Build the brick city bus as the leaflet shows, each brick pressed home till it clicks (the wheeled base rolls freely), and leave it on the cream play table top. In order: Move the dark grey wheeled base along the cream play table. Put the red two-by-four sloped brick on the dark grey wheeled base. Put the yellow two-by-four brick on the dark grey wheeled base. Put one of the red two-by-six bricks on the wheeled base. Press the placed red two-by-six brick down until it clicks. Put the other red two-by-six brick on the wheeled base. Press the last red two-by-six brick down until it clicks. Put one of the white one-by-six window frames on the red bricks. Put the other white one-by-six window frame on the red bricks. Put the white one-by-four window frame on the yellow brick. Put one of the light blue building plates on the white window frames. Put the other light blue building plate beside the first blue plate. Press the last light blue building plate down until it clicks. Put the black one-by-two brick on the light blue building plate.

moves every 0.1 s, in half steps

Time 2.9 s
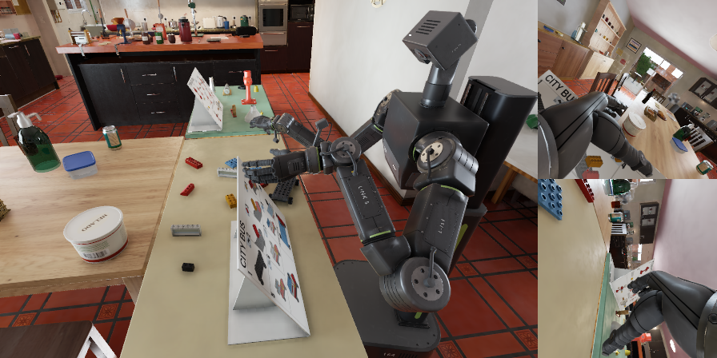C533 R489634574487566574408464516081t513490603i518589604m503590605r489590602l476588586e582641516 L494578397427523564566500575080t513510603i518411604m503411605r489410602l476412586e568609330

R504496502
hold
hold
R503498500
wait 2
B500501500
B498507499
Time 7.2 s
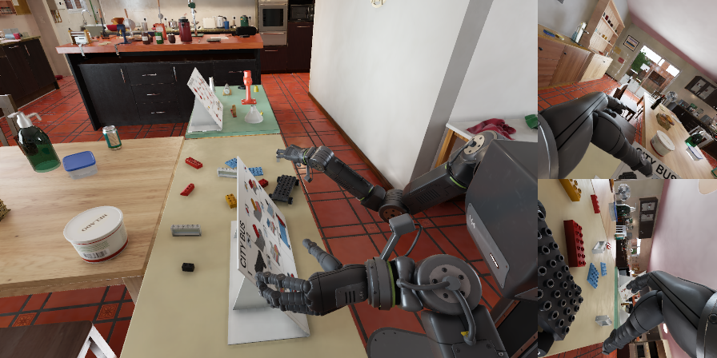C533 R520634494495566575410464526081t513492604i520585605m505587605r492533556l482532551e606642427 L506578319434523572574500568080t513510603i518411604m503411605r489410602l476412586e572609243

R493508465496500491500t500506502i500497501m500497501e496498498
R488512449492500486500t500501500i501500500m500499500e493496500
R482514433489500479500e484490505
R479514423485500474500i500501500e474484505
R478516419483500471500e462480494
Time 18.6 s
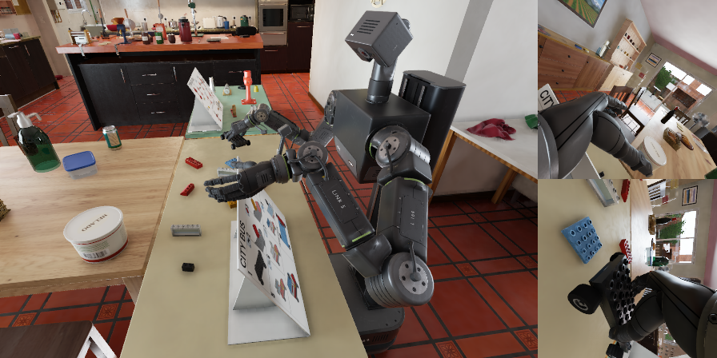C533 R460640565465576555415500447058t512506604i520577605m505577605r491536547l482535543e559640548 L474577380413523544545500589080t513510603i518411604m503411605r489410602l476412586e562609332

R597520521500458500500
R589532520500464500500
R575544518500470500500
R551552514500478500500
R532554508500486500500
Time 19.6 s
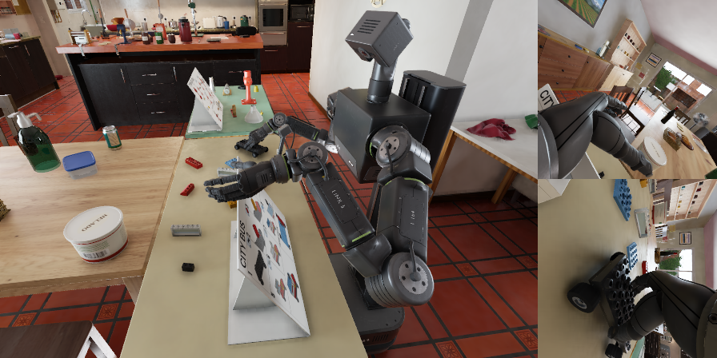C533 R478654569451575543434500425059t513505605i520576605m505577605r491536547l482535543e581639549 L474577380413523544545500589080t513510603i518411604m503411605r489410602l476412586e561609332

hold
Rt500509500i499496501m500495500
Rt501500500i500500501m500499500
Rt500499500i500501500m500501500
Rt500499500i500501500m500502500
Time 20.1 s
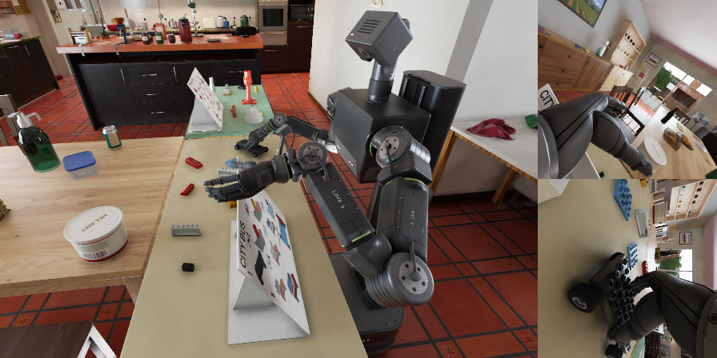C533 R478654569451576543434500425062t513503605i520578606m505578605r491536547l482535543e581639549 L474578380413523544545500589080t513510603i518411604m503411605r489410602l476412586e561609332

Rt500498500i500502499m500502500
Rt500498500i500503500m500503500
Rt500493500i500506500m500505500r500498502l500499503
Ri500504500m500503500r500499502
Ri500501500r500498506l501498505
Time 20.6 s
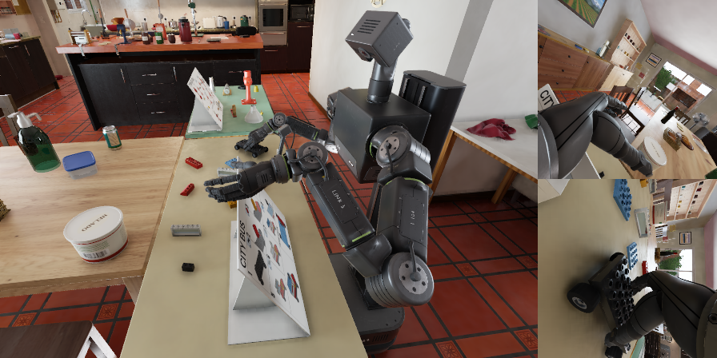C533 R478654569451576543434500425074t513497605i520584606m505582605r491535549l481534545e581639549 L474577380413523544545500589080t513510603i518411604m503411605r489410602l476412586e561609332

Rt499499500r500500504l500500503
Rr500500502
Rr500500502l500500501
R502496499l500500501
hold
R503490500r500500502l501500501
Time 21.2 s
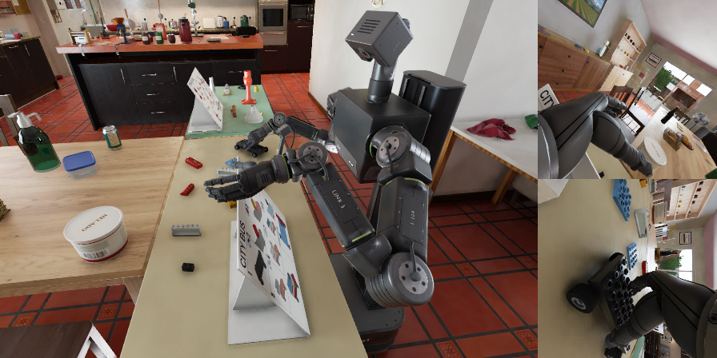C533 R478654569451576543434500425074t512496605i520583606m505582605r491534554l481534548e581639549 L474577380413523544545500589080t513510603i518411604m503411605r489410602l476412586e561609332

R503482500
R499464496500498500500e489496509
R494442489499498498500l500499501
R480428467498496497500
R463430435498492494500e455464547
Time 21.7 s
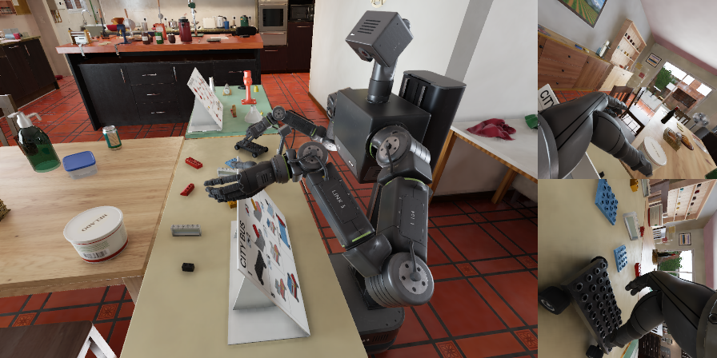C533 R476644565451576542435500424074t512496605i520583606m505582605r491534555l482533550e578637552 L474577380413523544545500589080t513510603i518411604m503411605r489410602l476412586e561609332

R447442407497490492500e440456553
R436456390494486489500e429442562
R431468384491484489500e414448548
R430478382490482487500e402454533
R430484382490482487500e393450524
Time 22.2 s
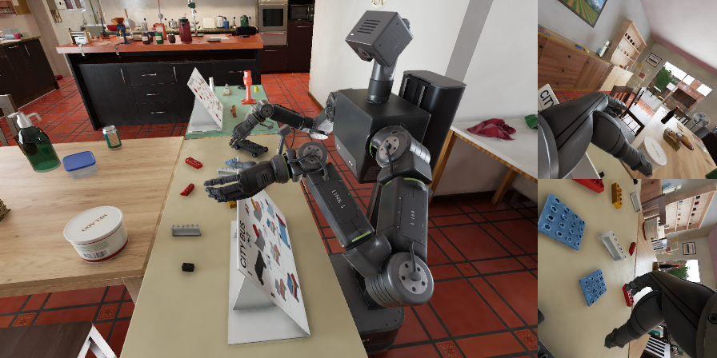C533 R462637542454582534443502418074t512496605i520583606m505582605r491534555l482533550e563627562 L473578380413523544545500589080t513510603i518411604m503411605r489410602l476412586e561609332

R429488381492480486500e386454509
R430492382492480486500e384458496
R428494384491478484500e383474472
R428498384489478486500e384478458
R426500380489478486500e385480445
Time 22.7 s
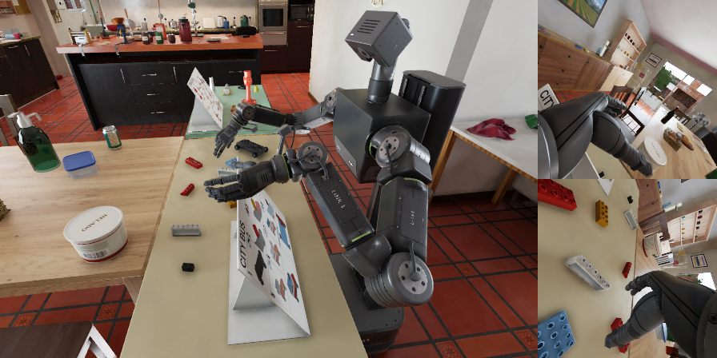C533 R447636518459588523455503411074t512496605i520583606m505582605r491534555l482533550e539620560 L473577380413523544545500589080t513510603i518411604m503411605r489410602l476412586e561609332

R425502379489480486500e386482434
R423506380490480487500e390480425
R423510380490480487500e397478415
R422516381491482489500
R425522386493484490500
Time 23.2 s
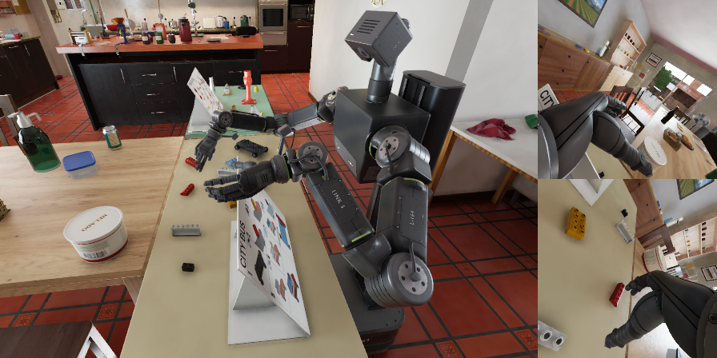C533 R431639493467593512468501405074t512496605i520583606m505582605r491534555l482533550e517616544 L473577380413523544545500589080t513510603i518411604m503411605r489410602l476412586e561609332

R430528395494486492500
R439536413495488494500
R451540436
R465540461499494498500
R479534479
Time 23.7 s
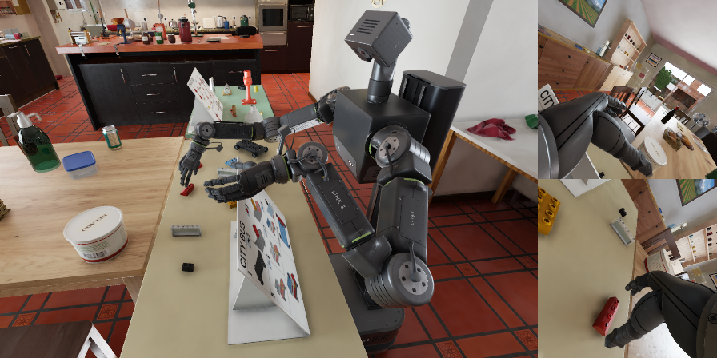C533 R420646479470595508474500403074t512496605i520583606m505582605r491534555l482533550e505614526 L473578379413523544545500589080t513510603i518411604m503411605r489410602l476412586e562609332

R488524491
hold
hold
hold
hold
R501502502
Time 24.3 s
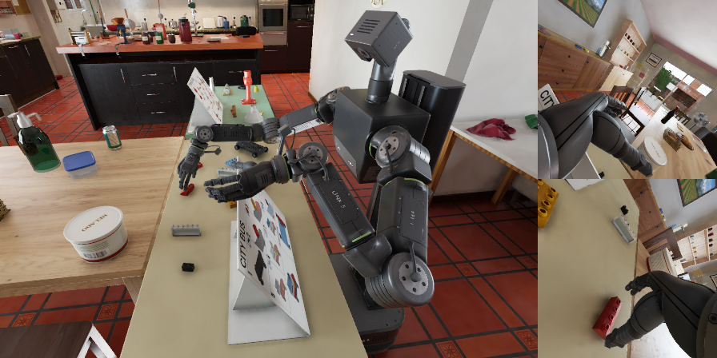C533 R419649478470595508475500403074t512496605i520583606m505582605r491534555l482533550e505614523 L474578379413523544545500589080t513510603i518411604m503411605r489410602l476412586e562609332

R498508501
R495518504
R494526505
R492532506
R491534504498500501500
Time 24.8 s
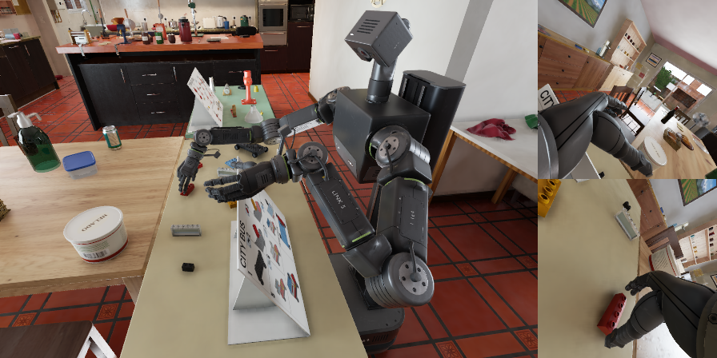C533 R417654479470595508475500403074t512496605i520583606m505582605r491534555l482533550e504614521 L474578379413523544545500589080t513510603i518411604m503411605r489410602l476412586e562609332

R492530503
R495524504
R497516502
R498510501
hold
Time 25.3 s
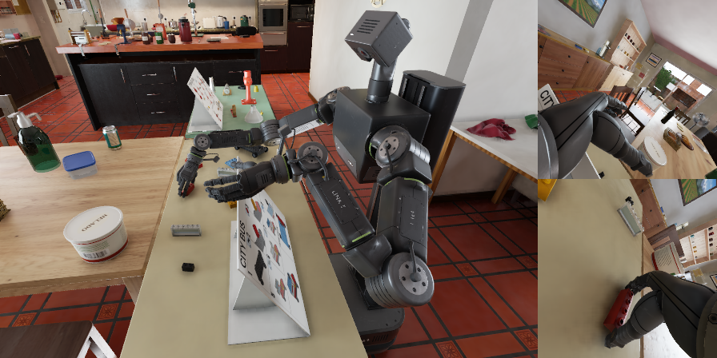C533 R416658479470595507475499403074t512496605i520583606m505582605r491534555l482533550e504614519 L474578379413523544545500589080t513510603i518411604m503411605r489410602l476412586e562609332

R501502502
hold
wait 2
Rt500504500i500496500m500495500
hold
Rt500504500i500496500
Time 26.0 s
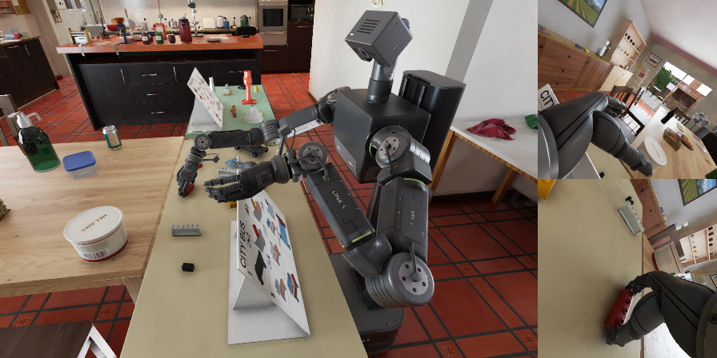C533 R416658479470595507475499403067t513500605i520581605m505578605r491534555l482533550e504614519 L474578379413523544545500589080t513510603i518411604m503411605r489410602l476412586e562609332

Rt500504500i500495500m500495500
Rt500504500i500495500m500495500
Rt500504500i500495500m500495500
Rt500499500i500495500m500501500
Ri500494500m500501500
Ri500494500
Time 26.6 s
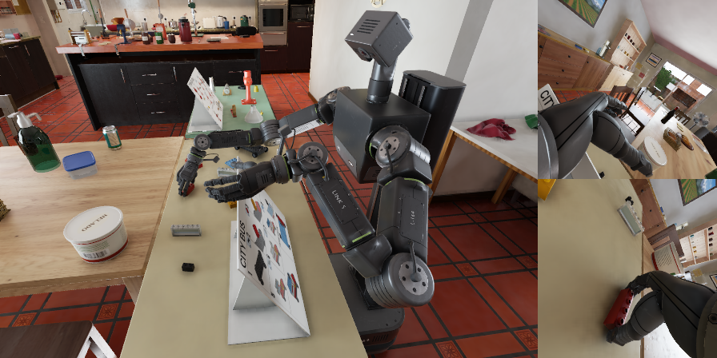C533 R416658479470595507475499403063t513501605i519576605m505576606r491534555l482533550e504614519 L474578379413523544545500589080t513510603i518411604m503411605r489410602l476412586e562609332

Ri500494500
Rt500501500i500498500
Rt500510500i500495500m500496499r500500499l501500499
Rt501519500i500492500m500491499r500500498l501500498
Rt501523499i500488500m500489499
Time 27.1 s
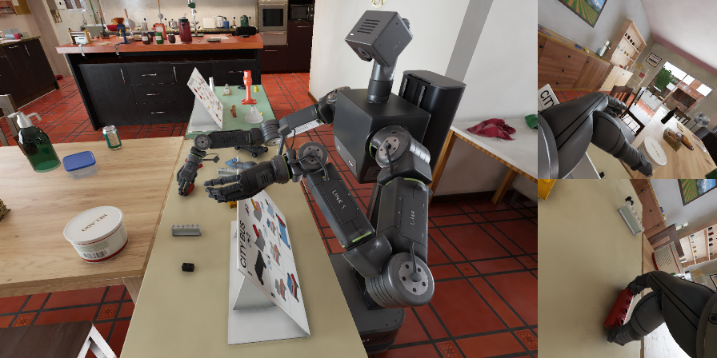C533 R416658479470595507475499403060t513503605i519575605m505575605r491534554l482533549e504614519 L474578379413523544545500589080t513510603i518411604m503411605r489410602l476412586e562609332

Rt501521499r500500498l501500498
Rt501522499i500486500m500489499r500500498l501500498
Rt501522498r500500498
Rr500500498l500500498
R501496502r500500498l500500498
R501486502
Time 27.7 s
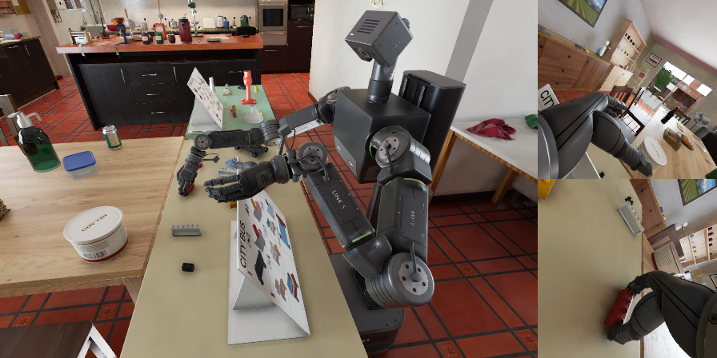C533 R416658479470595507475499403058t513503605i520574605m506574605r492534551l482533546e504614519 L474578379413523544545500589080t513510603i518411604m503411605r489410602l476412586e562609332

R506470508r500500498l500501498
R513452520500502500500
R526442543500506500500
R538438572500508500500r500501498l500501499
R549444594500510500500
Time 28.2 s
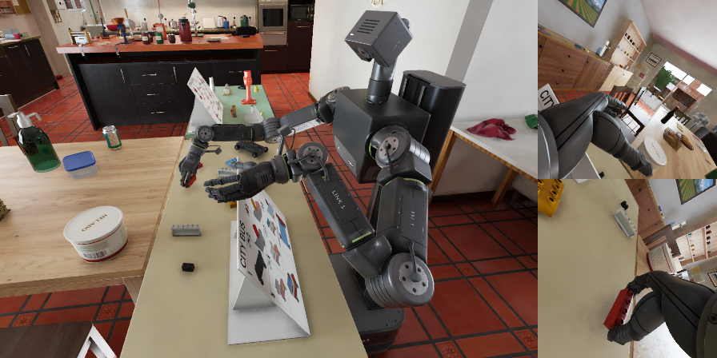C533 R419649485470595508472499404058t513503605i520574605m506574605r492534549l482534544e506614527 L474578379413523544545500589080t513510603i518411604m503411605r489410602l476412586e562608332

R556452606500512500500
R559460613500514497500
R562464617499516498500
R563470618499518498500
R563474618500518500500
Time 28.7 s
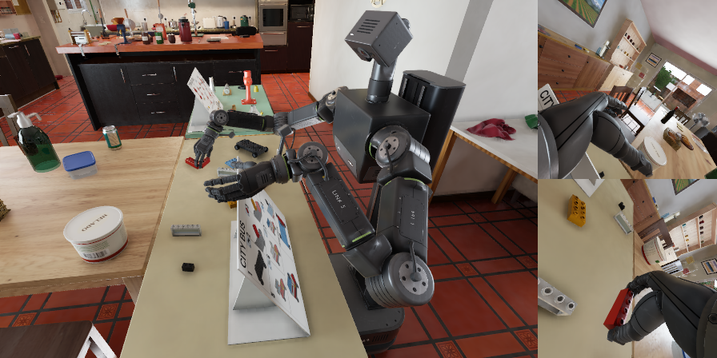C533 R429642506471595511464499407058t513503605i520574605m506574605r492535547l482535543e518615547 L474578380413523544545500589080t513510603i518411604m503411605r489410602l476412586e562609332

R561478619502518499500t503523498i498487499r500501499l500501500e571476586
R561480619502518499500
R561482619500520497500
R563484618499520498500
R562486617500520500500
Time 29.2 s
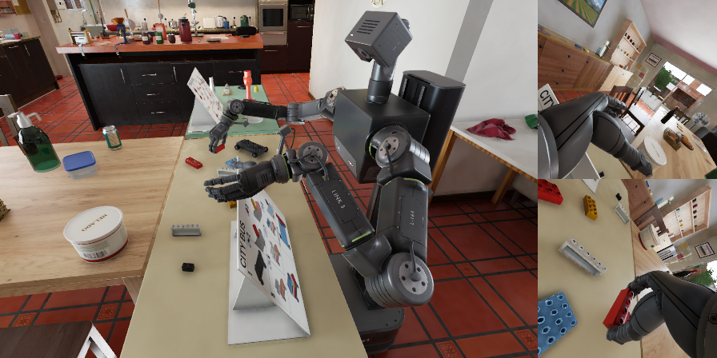C533 R443637533473595515450499413058t514503605i519574605m506574605r492536547l482535543e535609564 L474577380413523544545500589080t513510603i518411604m503411605r489410602l476412586e562609332

R563490618502518499500t500523498
R561494619502518499500
R563498618502516499500
R562502617502516499500e573428540
R559504613502514499500e564462524
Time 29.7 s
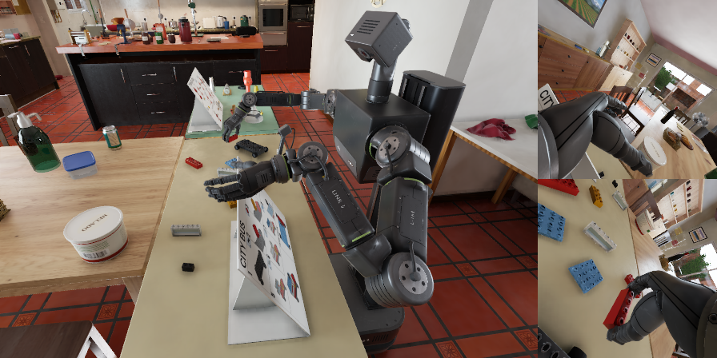C533 R455637559475595518439500421058t513503605i519574605m506574605r492536547l482535543e552596576 L474577380413523544545500589080t513510603i518411604m503411605r489410602l476412586e562609332

R556514606502512499500e556500510
R553524598502510499500
R544536580502508499500
R533544556502506499500
R522546531
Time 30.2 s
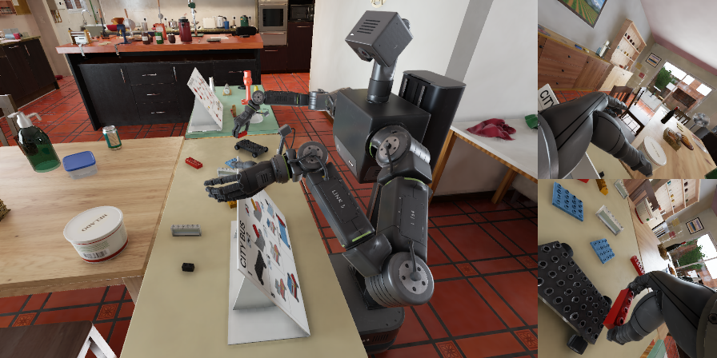C533 R464642577476595520434500425058t513503605i519573605m506574605r492536547l482535543e561599577 L474577380413523544545500589080t513510603i518411604m503411605r489410602l476412586e562609332

R511536514
R505524504500502500500
hold
hold
hold
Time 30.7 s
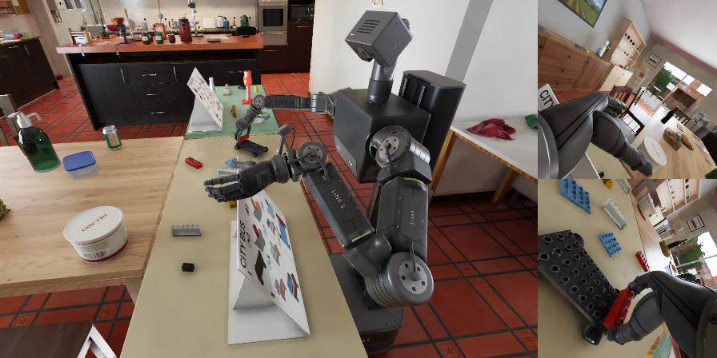C533 R465647579477595521433500426058t513503605i519573605m506574605r492536547l482535543e562602576 L474577380413523544545500589080t513510603i518411604m503411605r489410602l476412586e561609332

Rt500523498i500487499
hold
hold
hold
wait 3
R503500498
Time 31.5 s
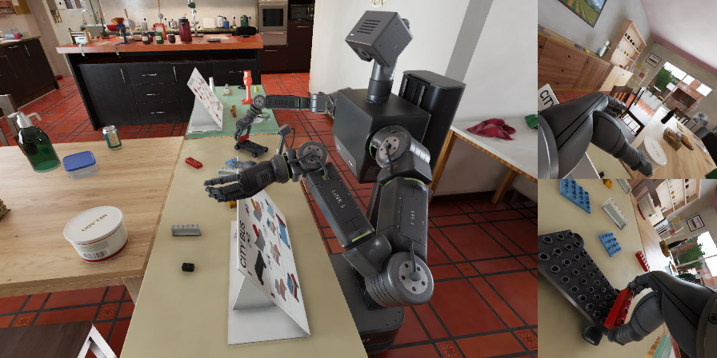C533 R465647579477595521433500426058t512503604i520573605m506574605r492536547l482535543e562602576 L474577380413523544545500589080t513510603i518411604m503411605r489410602l476412586e561609332

R503504498
R500506497498502501500
R500506497
R502506499
R502506499
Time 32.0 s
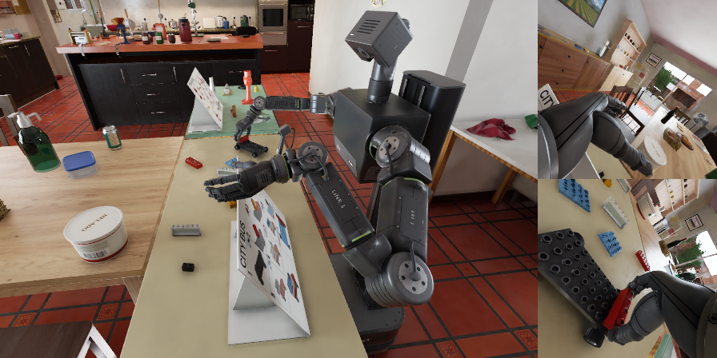C533 R465648579477595520432499426058t512503604i520573605m506574605r492536547l482535543e562603576 L473577380413523544545500589080t513510603i518411604m503411605r489410602l476412586e561609332

R502506499
R502504499
R503504500t502523499
R504504499
hold
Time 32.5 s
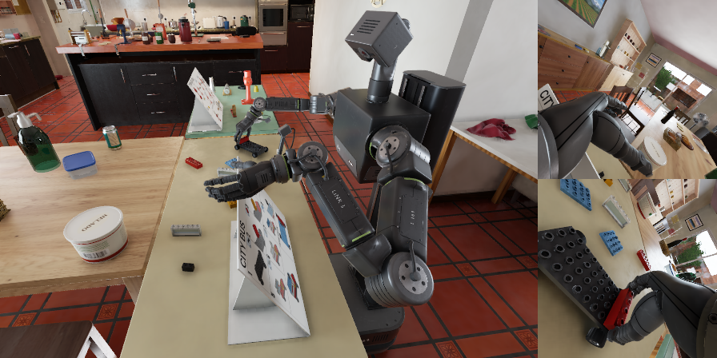C533 R465650579477595520432499426058t512503605i520573605m506574605r492536547l482535543e562603576 L474577380413523544545500589080t513510603i518411604m503411605r489410602l476412586e561609332

hold
hold
hold
R500504500
R500508500t504532496i499484499m499486498
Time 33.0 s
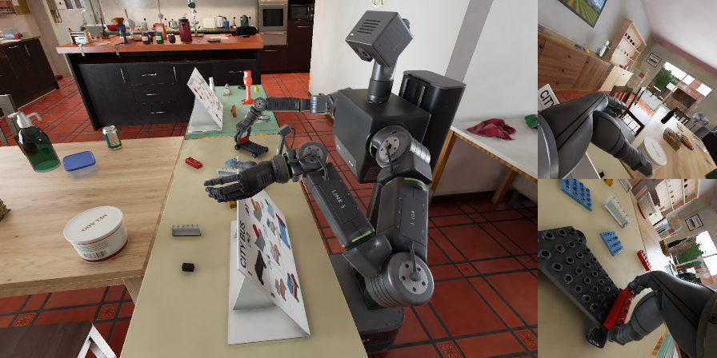C533 R465650579477595520432499426058t512502605i520573605m506573605r492536547l482535543e562603576 L474577380413523544545500589080t513510603i518411604m503411605r489410602l476412586e561609332

R502512499t504534495i499483499m499485497
R503516500
R503518500
R501522502500500500500
R501524502
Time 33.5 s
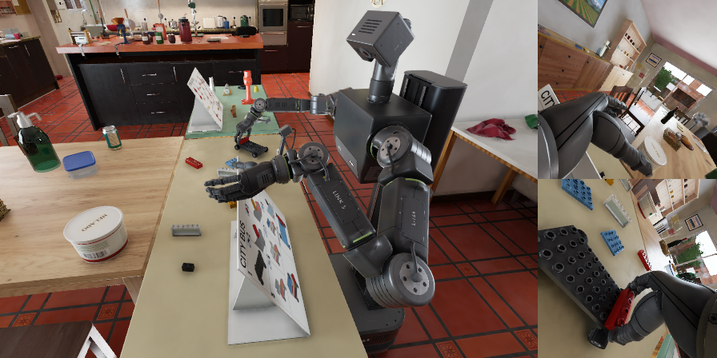C533 R465651579476595520432499426058t511502605i520573605m505573605r492536547l482535543e562604575 L474577379413523544545500589080t513510603i518411604m503411605r489410602l476412586e561609332

R501526502
hold
Rt503534495i499483498
hold
hold
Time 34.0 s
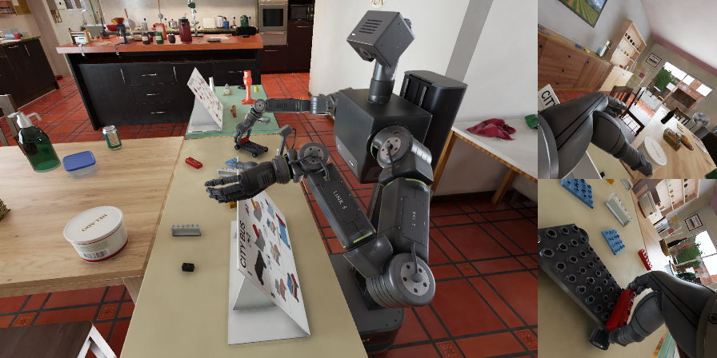C533 R465651579476595521432499427058t510502604i519572605m504572604r492536547l482535543e562604575 L474577379413523544545500589080t513510603i518411604m503411605r489410602l476412586e561609332

hold
hold
hold
R501514502t504528497i500487499m500489498
R501510502t501511500i500495500m500496500
R501506502t500499500i500501500m500501500
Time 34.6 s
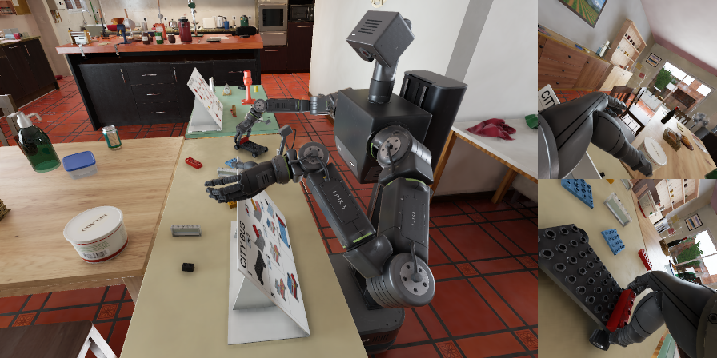C533 R465651579476595521432499427058t509502604i519572605m504573604r492536547l482535543e562604575 L474577379413523544545500589080t513510603i518411604m503411605r489410602l476412586e561609332

R501502502t500499500i500501500
R503496500t500498500i500501500m500501500
R503490500t500498500i500502500m500502500
R504482499t501496500i500506500m500506500r500500501l500500501
R503470498t502495500i500509500m501508500r500500503l500498502
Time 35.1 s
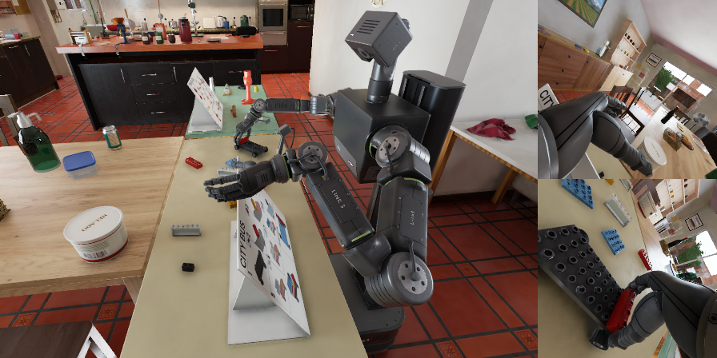C533 R465651579476595520432499426066t509498604i519576605m504576605r492536547l482535543e562604575 L473577380413523544545500589080t513510603i518411604m503411605r489410602l476412586e561609332

R504452489500496503500t503498500i500507500r500499503l501497503
R506436475500494503500r500498505l500499503
R511436441502486506500t502501501m500501501r500500503l500500502e516488505
R515446408502480509500r500500503l500500502
R518462383501474512500r500500503
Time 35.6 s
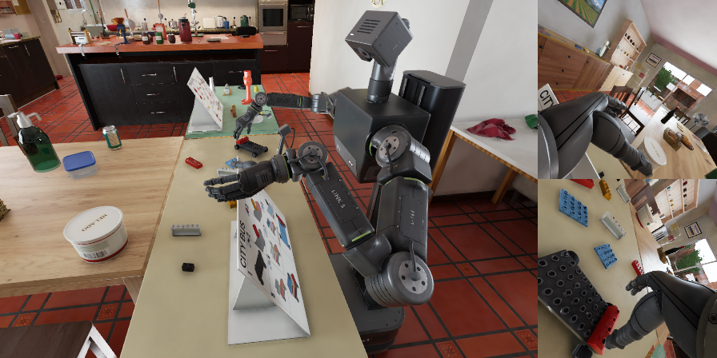C533 R466640571472594519437498422075t512495604i519583605m505583605r492535552l482534547e564602576 L474577380413523544545500589080t513510603i518411604m503411605r489410602l476412586e561609332

R520476374501470512500r500500502
R521486373503468513500r500500502l500500501
R521492376502464516500r500500501l500500501e508512497
R519496377502462516500l500500501
R519500380502462516500r500499501l501500502
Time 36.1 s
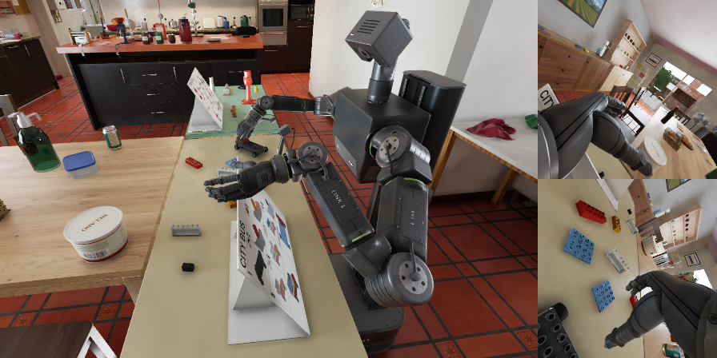C533 R469637548461591515455495411074t513496605i519583605m505583606r492534555l482533548e567605576 L474577380413523544545500589080t513510603i518411604m503411605r489410602l476412586e561609332

R517502381502460516500
R518504383501460517500
R517506384501458517500
R516506387501460517500
R514508386502460516500
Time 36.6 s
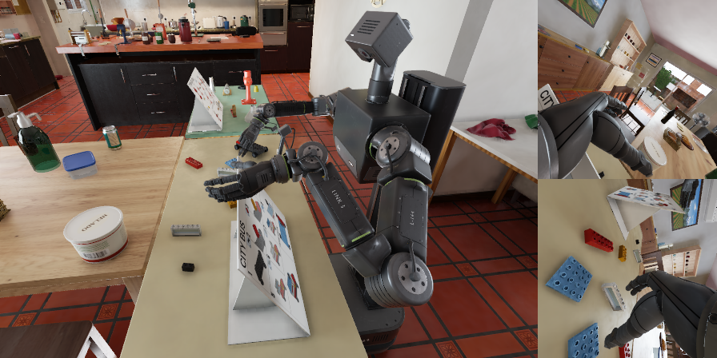C533 R472637521447585502485493401074t513496605i519583605m505583606r492534556l483533550e563605575 L474577380413523544545500589080t513510603i518411604m503411605r489410602l476412586e561609332

R514510386502460516500
R512512385502460516500
R512514385501460517500
R510516381501460517500
R508518378502462516500
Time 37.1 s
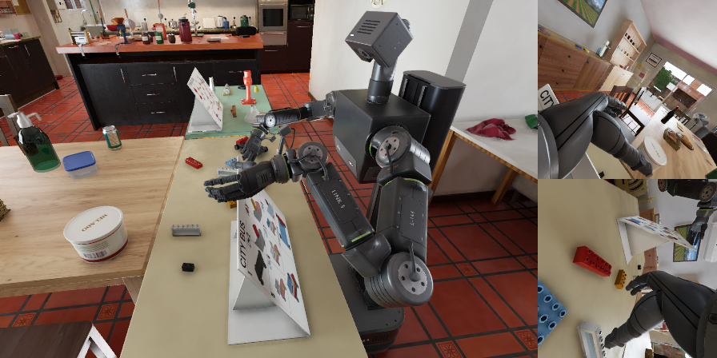C533 R474639499439579490510495401074t513496605i519583605m505583606r492534556l483533550e554611571 L474577380413523544545500589080t513510603i518411604m503411605r489410602l476412586e561609332

R504522376502464516500
R502524375501466514500
R497528381501470512500
R493530392501474512500
R489532413502480509500
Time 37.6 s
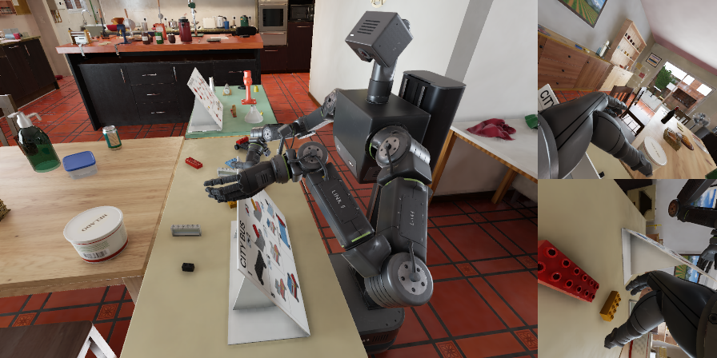C533 R474645474436573476534498406074t513496605i519583605m505583606r492534556l483533550e542626556 L474578380413523544545500589080t513510603i518411604m503411605r489410602l476412586e561609332

R485532434500486507500
R484528459
R486520478500496503500
R491512492
R495504496500498500500
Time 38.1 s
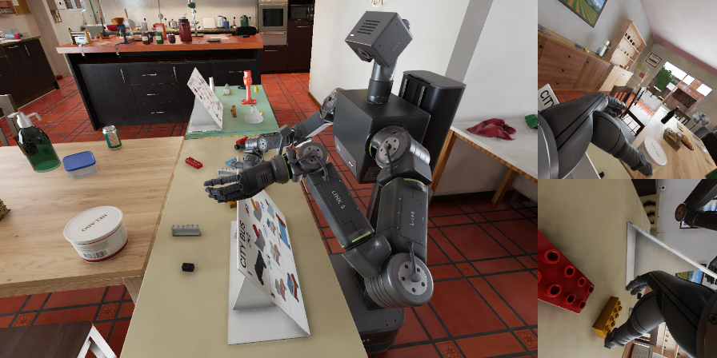C533 R471651462435571471542500409074t513496605i519583605m505583606r492534556l483533550e537631549 L474578380413523544545500589080t513510603i518411604m503411605r489410602l476412586e561609332

hold
hold
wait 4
R502500503
hold
hold
